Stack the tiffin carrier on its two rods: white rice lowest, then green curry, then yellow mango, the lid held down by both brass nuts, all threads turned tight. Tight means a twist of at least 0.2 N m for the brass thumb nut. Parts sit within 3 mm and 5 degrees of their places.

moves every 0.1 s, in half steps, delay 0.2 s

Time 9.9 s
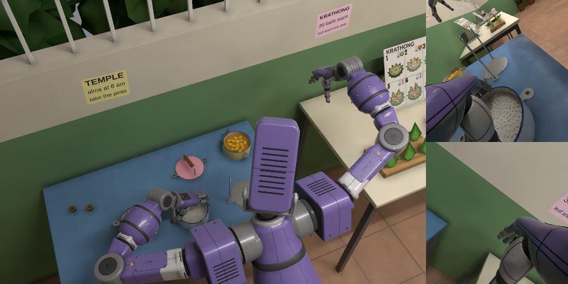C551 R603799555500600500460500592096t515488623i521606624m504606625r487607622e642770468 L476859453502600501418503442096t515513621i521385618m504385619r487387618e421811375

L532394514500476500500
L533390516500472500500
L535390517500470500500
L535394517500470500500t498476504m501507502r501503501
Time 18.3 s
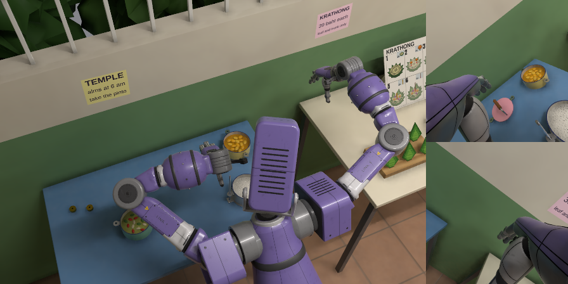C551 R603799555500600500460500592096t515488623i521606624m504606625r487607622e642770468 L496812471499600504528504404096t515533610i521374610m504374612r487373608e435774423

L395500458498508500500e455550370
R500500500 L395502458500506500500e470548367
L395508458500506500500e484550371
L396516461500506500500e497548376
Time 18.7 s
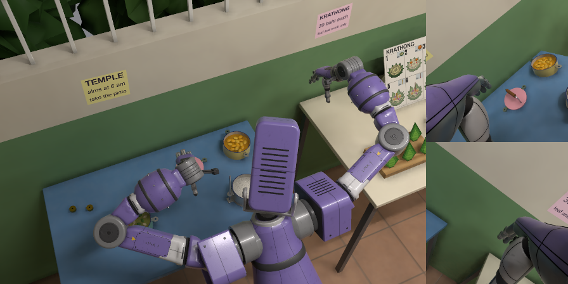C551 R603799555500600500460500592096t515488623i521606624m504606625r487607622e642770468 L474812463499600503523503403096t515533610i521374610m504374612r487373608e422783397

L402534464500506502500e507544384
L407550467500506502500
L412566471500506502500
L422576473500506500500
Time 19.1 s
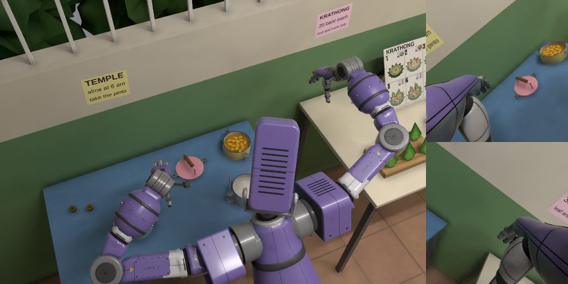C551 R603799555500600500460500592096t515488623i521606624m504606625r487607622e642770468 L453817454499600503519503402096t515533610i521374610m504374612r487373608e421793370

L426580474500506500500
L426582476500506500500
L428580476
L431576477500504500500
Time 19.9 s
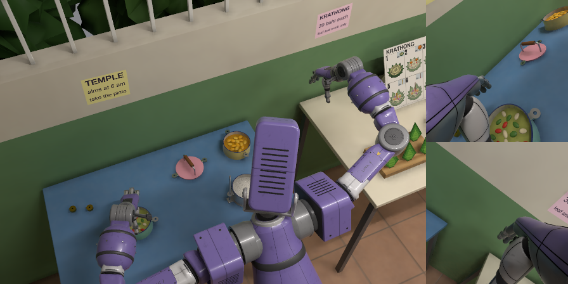C551 R603799555500600500460500592096t515488623i521606624m504606625r487607622e642770468 L425846445500600503511503401096t515533610i521374610m504374612r487373608e430800345

hold
hold
L500514500
L500530500499500498500
L502548500e497506503
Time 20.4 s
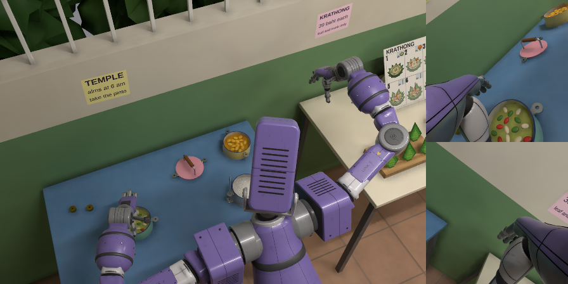C551 R603799555500600500460500592096t515488623i521606624m504606625r487607622e642770468 L423848444499600504511504401096t515533610i521374610m504374612r487373608e431800344

L500556500e497508505
L500554498
L500540500
L500522500
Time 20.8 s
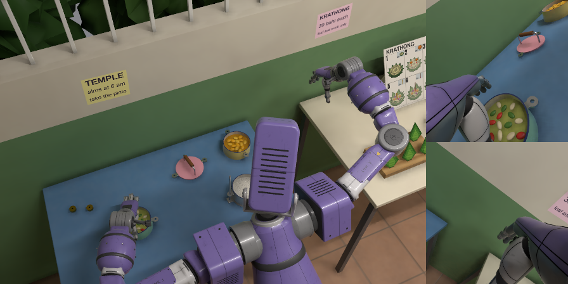C551 R603799555500600500460500592096t515488623i521606624m504606625r487607622e642770468 L423856444500600503511503401096t515533610i521374610m504374612r487373608e430801345

hold
hold
hold
Lt500494504i500505504m500506504r500505504
hold
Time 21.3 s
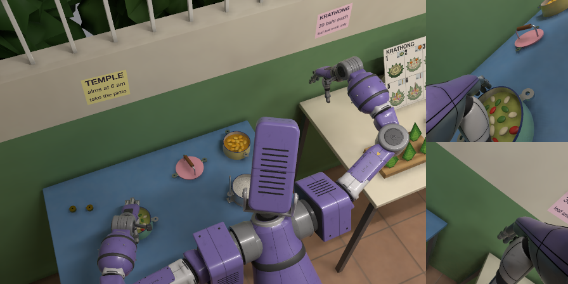C551 R603799555500600500460500592096t515488623i521606624m504606625r487607622e642770468 L423862444500600503511503401096t515533610i521374610m504374612r487373608e430801345

Li500505504m500505504r500505504
Li500505504m500505504r500505504
Li500505504m500505504r500505504
Li500506504m500505504r500505504
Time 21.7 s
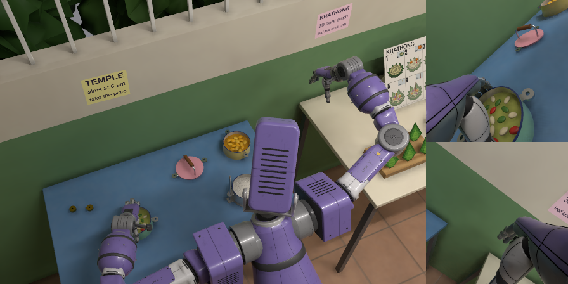C551 R603799555500600500460500592096t515488623i521606624m504606625r487607622e642770468 L423862444500600503511503401096t515527614i521379614m504379616r487378612e430801345

Lt500498501i500501500m500506503r500506504
L500502498t500496503m500500499r500506504
Lt500496503r500507503
Lt500496503m500499499r500507503
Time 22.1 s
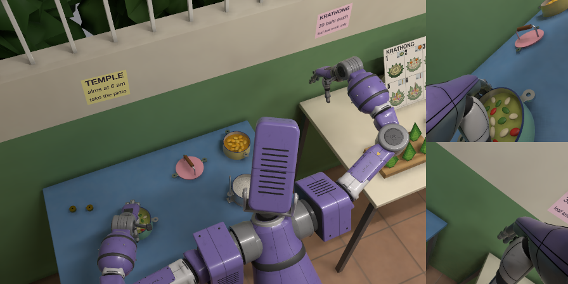C551 R603799555500600500460500592096t515488623i521606624m504606625r487607622e642770468 L423862444500600503511503401096t515525615i521383617m504385621r487386618e430801345

Lt500496502r500502500
Lt500496502
hold
Lt500501500r500498499
Lt500491502i500505502m500504501r501500500
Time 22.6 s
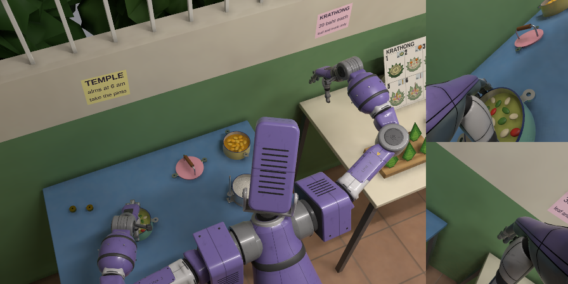C551 R603799555500600500460500592096t515488623i521606624m504606625r487607622e642770468 L423862444500600503511503401096t515519619i521382617m504383619r487389619e430801345

Lt500479505i500511505m500507502r500502501
Lt501471505i500515505m500509502r500504501
Lr500503501
Lt500474504i499513504m500509502r500505502
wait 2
L500492502r501502501
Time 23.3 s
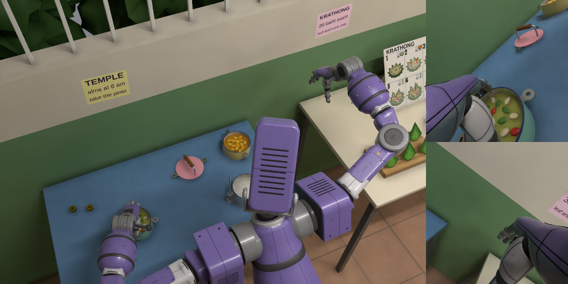C551 R603799555500600500460500592096t515488623i521606624m504606625r487607622e642770468 L423862444500600503511503401096t515515620i521387619m504386620r487389619e430801345

L501480502
L513458505
L529438509500498500500
L550424516500496502500
L567420522500496500500
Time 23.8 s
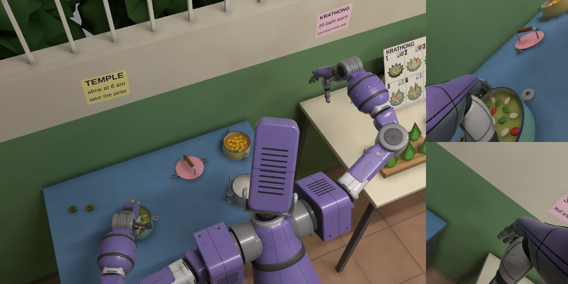C551 R603799555500600500460500592096t515488623i521606624m504606625r487607622e642770468 L424859444500600503511503401096t516514620i521387618m504386620r487389620e430801345

L578422527500494500500
L580424528500494500500t498475504m501509502r501502500
L578424527500494500500
L576424527500494500500t497476503m501510502r501504501
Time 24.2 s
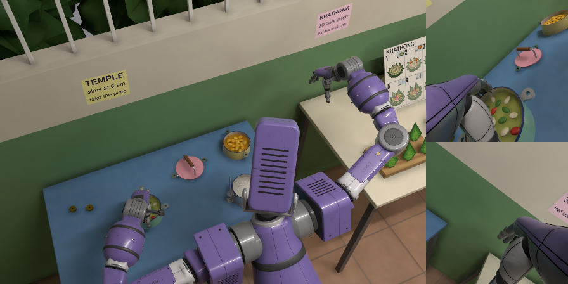C551 R603799555500600500460500592096t515488623i521606624m504606625r487607622e642770468 L437842449500600503515503401096t516513621i521386618m504386620r487388619e428800349

L578424527500496500500r500506502e477476587
L580424528500496500500e481462596
L578424527500494500500e486452601
L578424527498494500500
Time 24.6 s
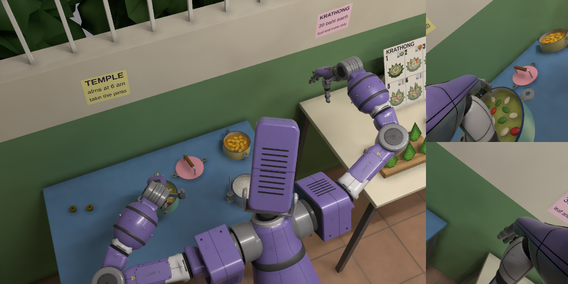C551 R603799555500600500460500592096t515488623i521606624m504606625r487607622e642770468 L453827454499600503519503402096t515513621i521386618m504385620r488388619e422797364

L583426532499494498500
L586436535500494498500
L589450540500494500500
L592464545500494500500e544438616
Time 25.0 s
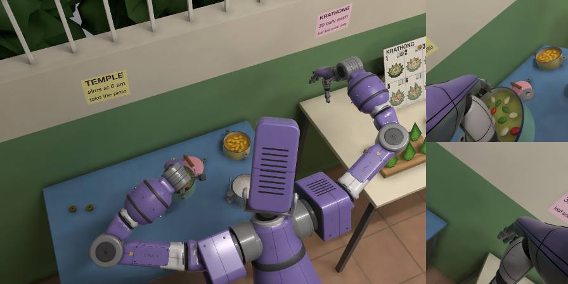C551 R603799555500600500460500592096t515488623i521606624m504606625r487607622e642770468 L469812460500600502523502403096t515513621i521386618m504385620r487388619e421786387

L596480552500494500500e555442612
L598490555500494500500e566448609
L596498552500494500500e573458600
L597502550500492500500e578464593
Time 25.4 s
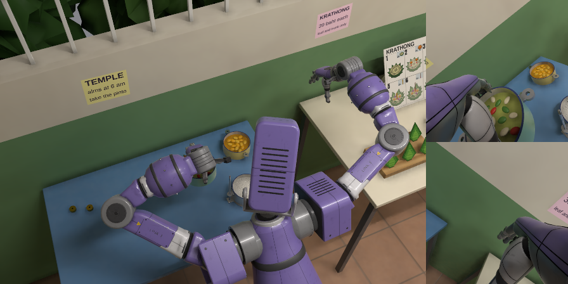C551 R603799555500600500460500592096t515488623i521606624m504606625r487607622e642770468 L489804470500600502528502404096t515513621i521386618m504385620r487388619e429774412

L600510539500492500500e585470584
L603518527502494499500
L602528512502494499500
L594534502
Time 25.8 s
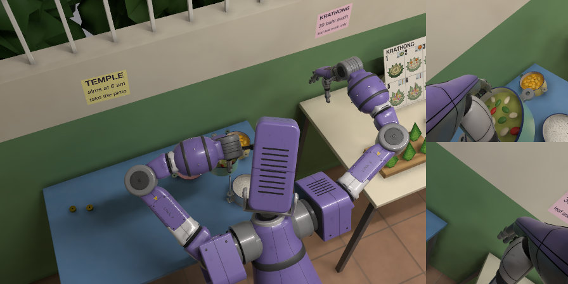C551 R603799555500600500460500592096t515488623i521606624m504606625r487607622e642770468 L509805480499600501533501406096t515513621i521386618m504385620r487388619e446766432

L573528497500496500500t497477503i499514505r501507502
L546518497
L521506497
hold
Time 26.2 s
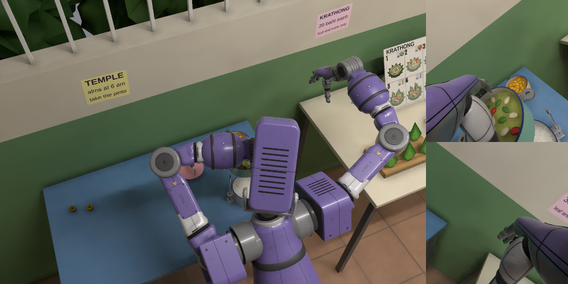C551 R603799555500600500460500592096t515488623i521606624m504606625r487607622e642770468 L528812481499600501537501407096t515513621i521386618m504385620r487388619e462764444

L500498498
hold
L500500500
L500512500
L500530498e503508505
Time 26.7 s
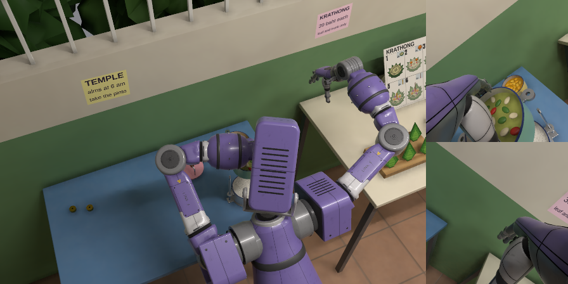C551 R603799555500600500460500592096t515488623i521606624m504606625r487607622e642770468 L531813481500600501537501407096t515513621i521386618m504385620r487388619e465764446

L500548498500500502500e506514510
L500556498e505522514
L500552498e503522513
L500540498t496478503
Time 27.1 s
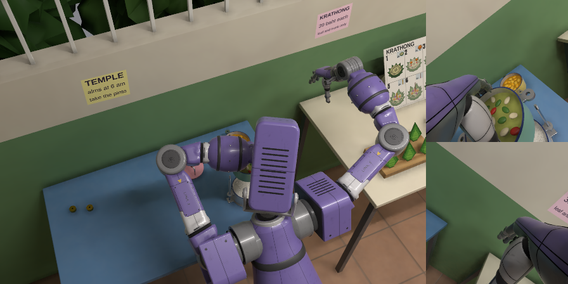C551 R603799555500600500460500592096t515488623i521606624m504606625r487607622e642770468 L531819481499600501537502407096t515513621i521386618m504385620r487388619e465766447

L500528500
L500524500
L500520500
L500516498
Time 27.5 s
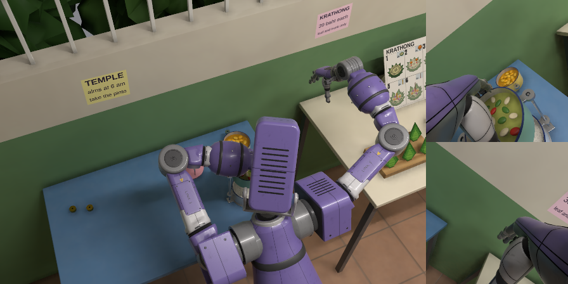C551 R603799555500600500460500592096t515488623i521606624m504606625r487607622e642770468 L531828481499600501537501407096t514514621i521386618m504385620r487388619e466771450

hold
hold
hold
L500492500t499478503r501508503
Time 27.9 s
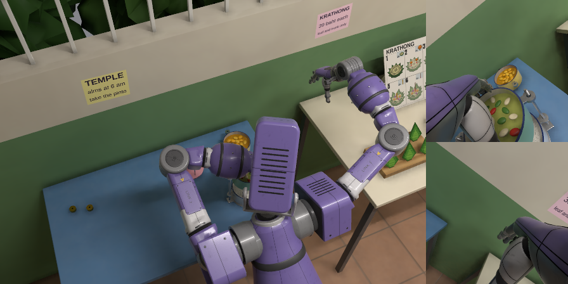C551 R603799555500600500460500592096t515488623i521606624m504606625r487607622e642770468 L531832481499600501537502407096t514514621i521386618m504385620r488388619e466772451

L500486500
L500486500
Li498514504r501505501
L500496500
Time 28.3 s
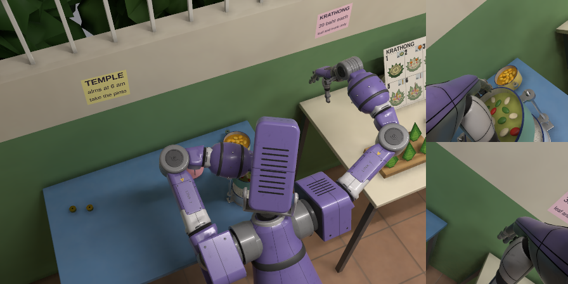C551 R603799555500600500460500592096t515488623i521606624m504606625r487607622e642770468 L531830481499600501537501407096t515514621i521386618m504385620r488389619e466772450

hold
Lm501511502r501508502
L500500500
L500504500502498500500
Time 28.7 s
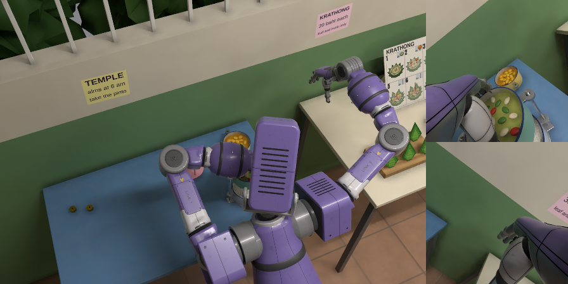C551 R603799555500600500460500592096t515488623i521606624m504606625r487607622e642770468 L531830481499600501537501407096t515514621i521386618m504385620r488388619e466772450

L500508500
L500506500
L500502500
hold
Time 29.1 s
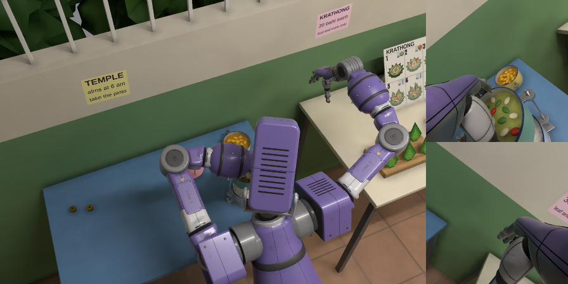C551 R603799555500600500460500592096t515488623i521606624m504606625r487607622e642770468 L531832481499600502538502407096t515514621i521386618m504386620r487389619e466772450

L500498500
hold
L500500500
L500508500
L500518500498500500500
L500536500
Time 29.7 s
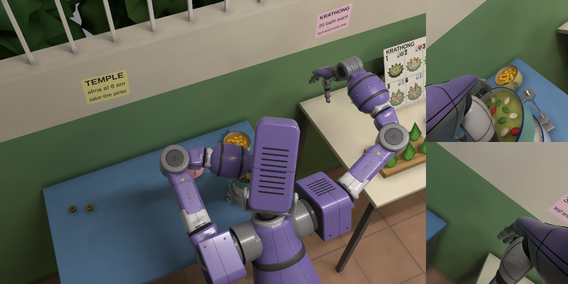C551 R603799555500600500460500592096t515488623i521606624m504606625r487607622e642770468 L531832481499600502538502407096t515514621i521386618m504386620r487389619e466773451

L500552500
L500554500e505526512
L500548500e504522509
L500534498e504518507
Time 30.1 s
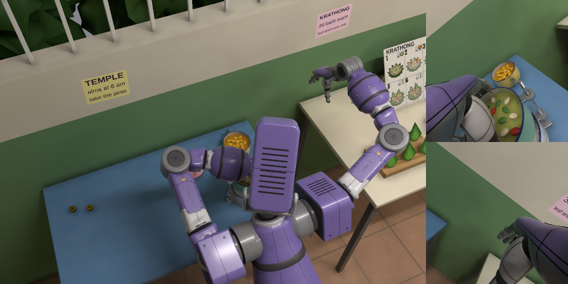C551 R603799555500600500460500592096t515488623i521606624m504606625r487607622e642770468 L531840481499600501538501407096t515514621i521386618m504386620r487389619e467777453

L500522498e503512505
Le504500501
hold
hold
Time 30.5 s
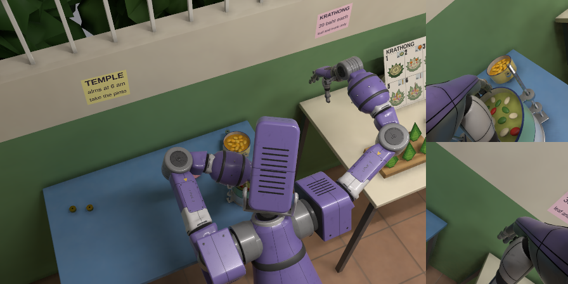C551 R603799555500600500460500592096t515488623i521606624m504606625r487607622e642770468 L531848481499600501538501407096t515514621i521386618m504386620r487389619e468781454

L500500500t498484503i499510504m501508502r501506502
Lt499495501i500503501m500503501r500502501
Lt500501500i500499500m500499500r500499500
Lt500501499i500499499m500499499r500499499
Lt500501499i500499499m500498498r500498498
Lt500501499i500498498m500498498r500497498
Lt499505498i500494495m500494496r500493495
Lt502513493i500490493m500493495r500491494
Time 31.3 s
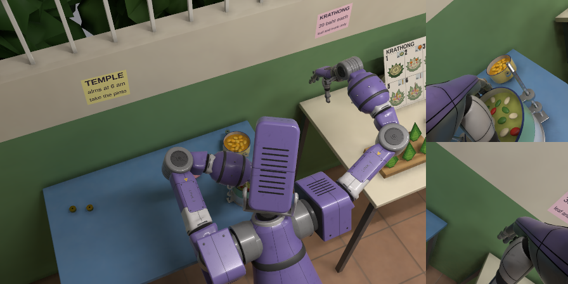C551 R603799555500600500460500592096t515488623i521606624m504606625r487607622e642770468 L531848481499600501538502407096t515516620i521384617m504384619r487387618e468781454

Li500493495r500492494
Lt500507495i500497499
Li500502502
hold
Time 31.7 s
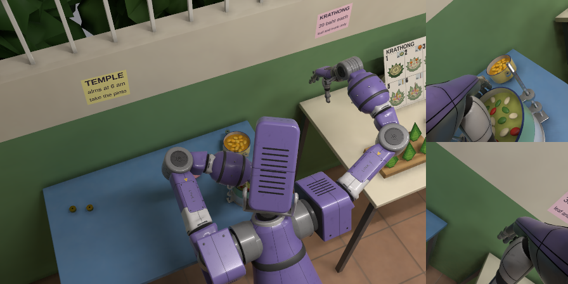C551 R603799555500600500460500592096t515488623i521606624m504606625r487607622e642770468 L531848481499600501538501407096t517528615i521375611m504377614r487378612e468781454

Lt499501499
hold
hold
L500484500t500502498i500497498m500498498r500497498
L500464502500502500500
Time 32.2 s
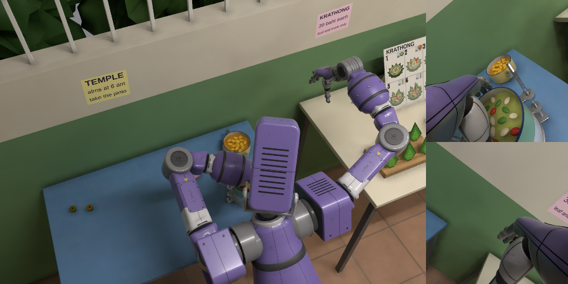C551 R603799555500600500460500592096t515488623i521606624m504606625r487607622e642770468 L531848481499600501538501407096t515530612i521377612m504376613r487376610e468781454

L497446514500510500500
L495440530500522500500
L491440555500540500500
L486448577500556500500e442492466
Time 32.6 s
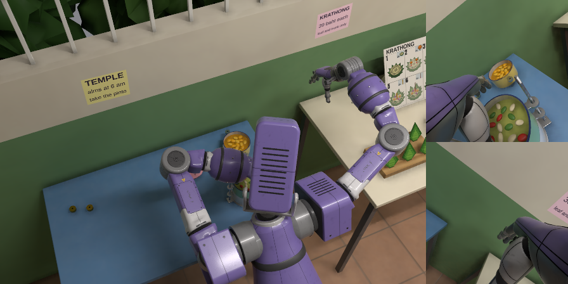C551 R603799555500600500460500592096t515488623i521606624m504606625r487607622e642770468 L531840482499600501533501406096t515532610i521374611m504374612r487373608e466778453

L482460592502566499500
L480476598502570499500
L480500600502572499500
L480524600502572499500
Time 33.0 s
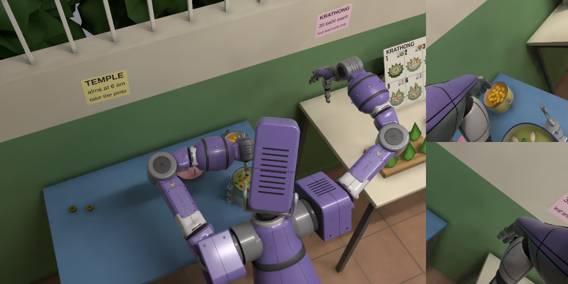C551 R603799555500600500460500592096t515488623i521606624m504606625r487607622e642770468 L528830498500600501494501400096t515532610i521374611m504374611r487373608e456776446

L481546596502570499500
L481558594502568499500
L482560590502564499500
L485560589500562498500
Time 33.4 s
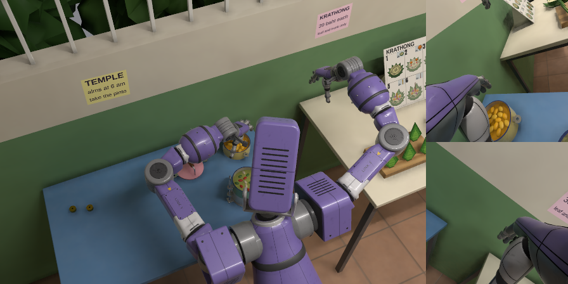C551 R603799555500600500460500592096t515488623i521606624m504606625r487607622e642770468 L524835519501600502445502416096t515532610i521374611m504374611r487373608e453788448

L489548569502550499500
L493534546502536499500
L494518525502520499500
L498508510502508500500
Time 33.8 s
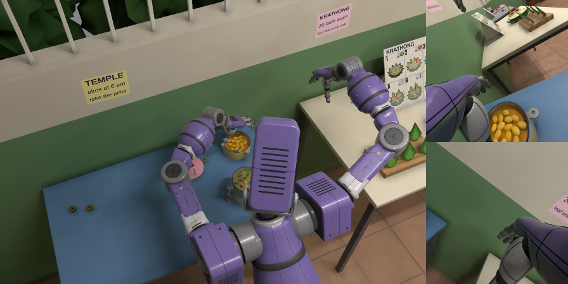C551 R603799555500600500460500592096t515488623i521606624m504606625r487607622e642770468 L521845534503600501419503441096t515532610i521374611m504374611r487373608e465802456

hold
hold
L502514500
L502532500
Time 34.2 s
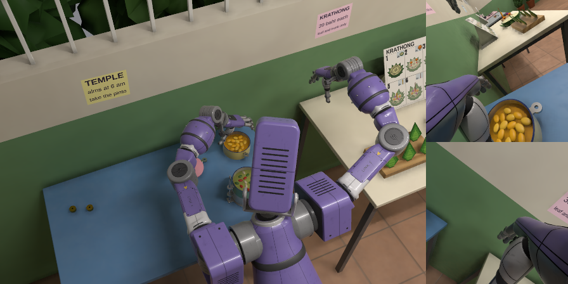C551 R603799555500600500460500592096t515488623i521606624m504606625r487607622e642770468 L520848537503600502414503449096t515532610i521374611m504374611r487373608e470805458

L500550500e500520498
L500558500
L500552500
L502542499
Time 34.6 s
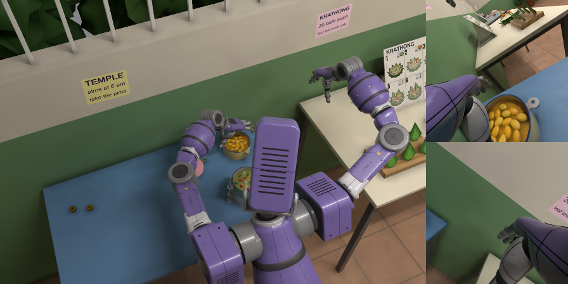C551 R603799555500600500460500592096t515488623i521606624m504606625r487607622e642770468 L521855537503600502414503449096t515532610i521374611m504374611r487373608e471807458

L500522500
hold
hold
hold
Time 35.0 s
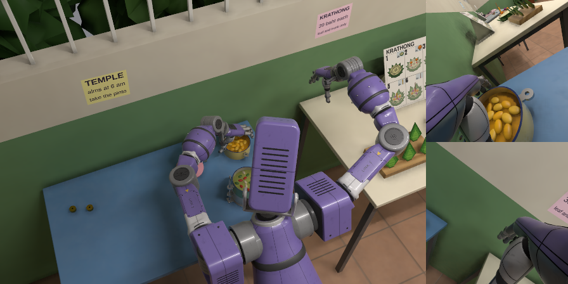C551 R603799555500600500460500592096t515488623i521606624m504606625r487607622e642770468 L521862537503600502414503449096t515532610i521374611m504374611r487373608e471812457

Lt500495504i500505504m500504504r500505504
hold
Li500506504m500504504r500505504
Li500505504m500505504r500505504
Li500505504m500505504r500505504
Lt500499501i500505504m500506504r500506504
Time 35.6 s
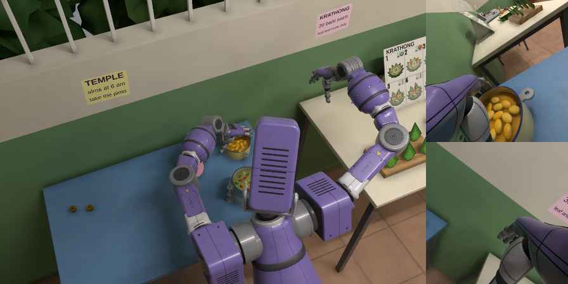C551 R603799555500600500460500592096t515488623i521606624m504606625r487607622e642770468 L521862537503600502414503449096t515528614i521379614m504378615r487378612e471812457

Lt500497502i500500499m500506504r500506504
Lt500496502i500500499m500504502r500506503
Lt500495502m500500499r500506503
Lt500496503r500503502
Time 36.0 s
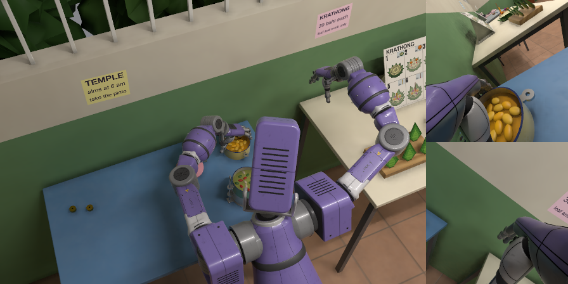C551 R603799555500600500460500592096t515488623i521606624m504606625r487607622e642770468 L521862537503600502414504449096t515526615i521382618m504384620r487385617e471812457

Lt500496502r500499500
Lt500497502r500500499
Lt500497502
hold
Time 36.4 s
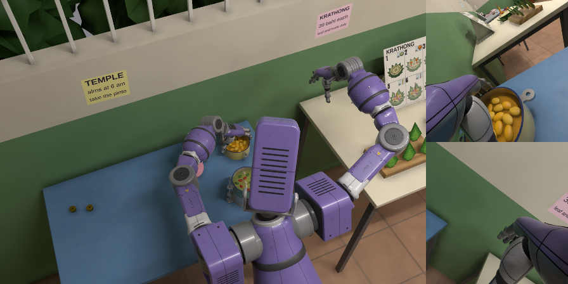C551 R603799555500600500460500592096t515488623i521606624m504606625r487607622e642770468 L521862537503600502414503449096t515520619i521382616m504384619r487388619e471812457

Lt501499500r500499500
Lt501487503i500506502m500503501r501500500
Lt500476505i499512505m500507502r501503501
Lt500470505i499515505m500511502r500505502
hold
Lm501510502
Lr501505501
